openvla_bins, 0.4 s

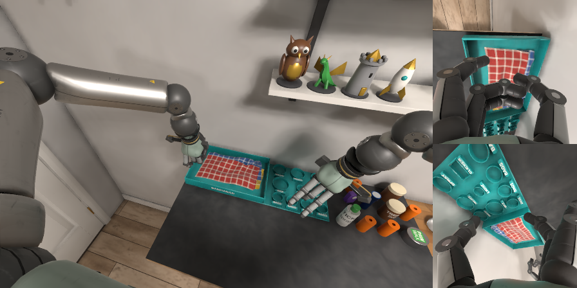R 299 137 593, -20 50 84, -68 55 -49, 72, tips 0 -51 146, 23 98 133, 0 39 147, -23 99 133. L -67 50 724, 10 48 87, 30 -85 44, 0, tips 0 22 137, 23 -32 146, 0 20 110, -23 20 110. Base. Camera 652, 0 -72 -69

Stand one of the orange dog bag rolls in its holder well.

187 142 112 118 147 152 107 128 135 128 128 128 128 128 126 127 128 128 128 128 128 128 128 128 128 0 128 128 128 128 128 128 128 128 128 128 128 128 128 128 128
